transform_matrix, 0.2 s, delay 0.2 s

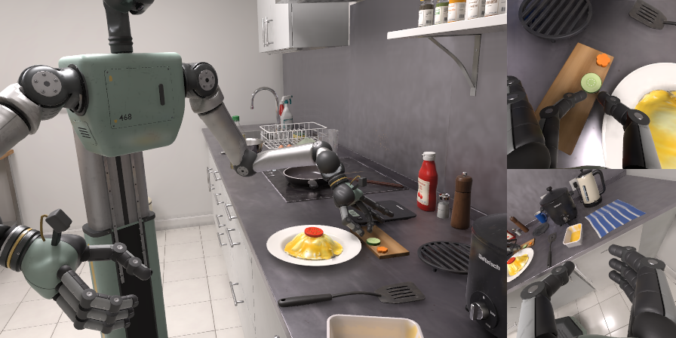R 662 -344 226, 63 64 -44, 59 -76 -25, 53, tips 0 -36 145, 23 34 147, 0 35 147, -23 35 146. L 578 429 39, 65 -13 -75, -22 -98 -2, 15, tips 0 18 145, 23 -101 130, 0 -15 147, -23 -102 130. Base. Camera 1161 -569 531, -70 67 -25, 70 71 -5
right matrix: 0.497 0.593 0.633 0.662 0.101 -0.764 0.637 -0.344 0.862 -0.253 -0.440 0.226; gripper: 0.053; thumb: 0.000 -0.036 0.145; index: 0.023 0.034 0.147; middle: 0.000 0.035 0.147; ring: -0.023 0.035 0.146
left matrix: 0.727 -0.217 0.652 0.578 -0.175 -0.976 -0.130 0.429 0.664 -0.020 -0.747 0.039; gripper: 0.015; thumb: 0.000 0.018 0.145; index: 0.023 -0.101 0.130; middle: 0.000 -0.015 0.147; ring: -0.023 -0.102 0.130
base: 0.000 0.000 0.000

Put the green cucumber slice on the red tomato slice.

left matrix: 0.726 -0.215 0.653 0.579 -0.174 -0.976 -0.128 0.430 0.665 -0.021 -0.746 0.031; index: 0.023 -0.103 0.129; middle: 0.000 -0.016 0.147; ring: -0.023 -0.103 0.129
